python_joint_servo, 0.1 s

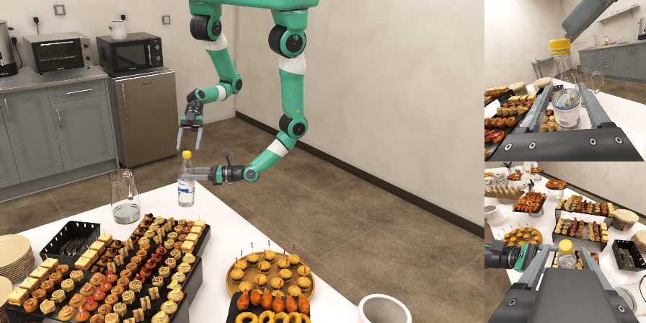R joints -9 -38 135 37 -47 -40, 236 -53 364, 66 55 -51, 62 -78 -5, 60. L joints -26 -15 66 144 -43 21, 263 -37 270, 65 -76 -3, -76 -64 -11, 56. Torso joints 508. Base. Camera 1088 1044 994, -65 -62 -45, -69 72 1
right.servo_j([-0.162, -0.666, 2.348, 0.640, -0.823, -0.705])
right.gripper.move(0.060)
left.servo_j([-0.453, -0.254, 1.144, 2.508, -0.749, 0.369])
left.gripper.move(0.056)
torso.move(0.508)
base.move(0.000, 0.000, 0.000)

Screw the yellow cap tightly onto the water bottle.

right.servo_j([-0.122, -0.657, 2.336, 0.696, -0.842, -0.818])
left.servo_j([-0.489, -0.252, 1.137, 2.556, -0.741, 0.429])
left.gripper.move(0.050)
